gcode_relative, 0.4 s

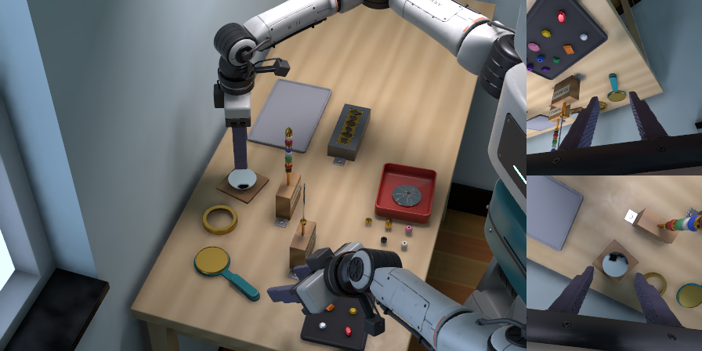R 465 -478 101, 0 0 -100, 28 96 0, 70. L 486 -113 129, 30 -60 -74, 89 46 -1, 52. Base. Camera 762 707 1279, -19 -67 -72, -96 29 -2

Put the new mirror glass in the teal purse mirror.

T2 G91 G1 X-0.7 Y-0.6 Z-0.3
M100 (base) -2.5 0.0 -0.2
